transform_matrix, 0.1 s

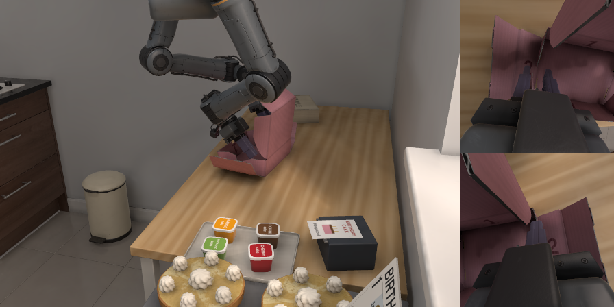R 201 7 78, 52 -41 -75, -62 -78 0, 0. L 313 222 91, 33 -26 -91, -62 -78 0, 26. Base. Camera -83 -1285 648, 15 91 -39, 99 -17 -2
right matrix: 0.586 -0.621 0.520 0.201 -0.466 -0.784 -0.411 0.007 0.663 -0.001 -0.749 0.078; gripper: 0.000
left matrix: 0.712 -0.621 0.328 0.313 -0.563 -0.784 -0.261 0.222 0.419 0.001 -0.908 0.091; gripper: 0.026
base: 0.000 0.000 0.000

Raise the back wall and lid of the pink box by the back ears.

right matrix: 0.587 -0.621 0.520 0.201 -0.466 -0.784 -0.411 0.007 0.662 -0.001 -0.749 0.078
left matrix: 0.712 -0.621 0.328 0.326 -0.564 -0.784 -0.260 0.208 0.419 0.000 -0.908 0.057
